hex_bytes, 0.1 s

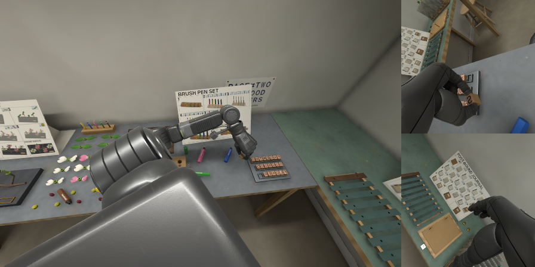R 604 191 -172, 0 100 0, 84 0 55, 96, tips 15 -12 123, 21 106 124, 4 106 125, -13 107 122, -28 104 102. L 195 566 364, 16 98 12, -61 0 80, 6, tips 15 -32 124, 16 -60 125, 7 -45 62, -10 -43 56, -22 -41 51. Base. Head 57 48. Camera 671, 0 75 66, 100 0 0

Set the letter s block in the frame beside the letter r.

80080080080080080000080080080080080080080080080080080080080080080076F6DF8678457F894EFFF800800800800800800800800800800800800800800800800800800800800
